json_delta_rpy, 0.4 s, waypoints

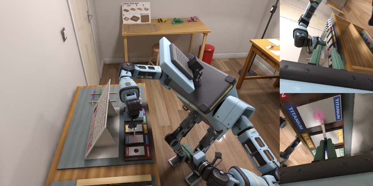R 499 -109 88, -9 -16 -98, 87 -49 0, 8. L 416 231 192, -13 -97 -21, -12 22 -97, 28. Base. Camera 887 565 972, -42 -65 -63, -83 55 -1

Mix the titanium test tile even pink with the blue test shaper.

{"right": {"position": {"x": 2.6, "y": 23.4, "z": -0.4}, "rotation": {"roll": 0.0, "pitch": 0.0, "yaw": 0.1}, "grip": 0.05}, "left": {"position": {"x": -0.1, "y": 0.0, "z": 0.0}}, "base": {"forward": 0.0, "left": 0.1, "turn_left": 0.0}}
